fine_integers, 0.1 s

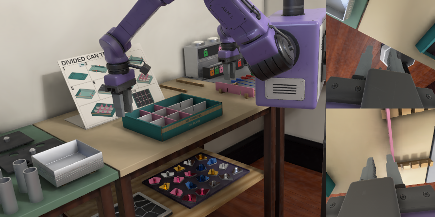R 373 -375 896, 0 1 -100, -38 -93 -1, 24. L 499 303 964, 0 0 -100, -7 -100 0, 32. Base. Camera -130 1225 1335, 45 -84 -32, -89 -44 -9
37321,-37520,89647,-30747,6046,-44,2402,49892,30341,96382,31373,-1080,-2,3182,0,0,0

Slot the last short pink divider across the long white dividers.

36963,-38485,89647,-30851,6050,22,2402,49939,30402,96327,31375,-1082,-4,3183,-3,2,4
